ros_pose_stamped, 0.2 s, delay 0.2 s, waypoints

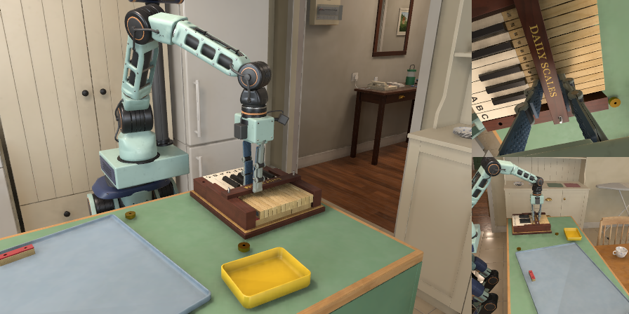R 524 149 93, -1 0 -100, 100 0 -1, 31. Base. Camera 1254 -379 472, -79 52 -32, 55 84 0
pose: {position: {x: 0.5235, y: 0.1491, z: 0.0932}, orientation: {x: -0.708, y: -0.706, z: 0.003, w: 0.001}}
gripper: {position: 0.0308}
base: {forward: 0.0000, left: 0.0000, turn_left: 0.000}

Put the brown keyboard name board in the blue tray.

pose: {position: {x: 0.5236, y: 0.1491, z: 0.0987}, orientation: {x: -0.705, y: -0.709, z: 0.003, w: 0.003}}
gripper: {position: 0.0000}
base: {forward: 0.0005, left: -0.0006, turn_left: 0.000}
